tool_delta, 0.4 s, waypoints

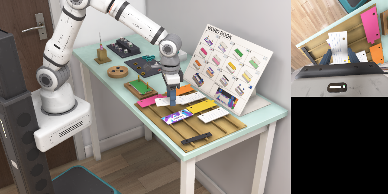R 71 719 1177, 1 100 0, -14 0 99, 53. Base. Camera 810, -2 51 86, 100 4 0

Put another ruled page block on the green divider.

R533591500499501558498 B500500500
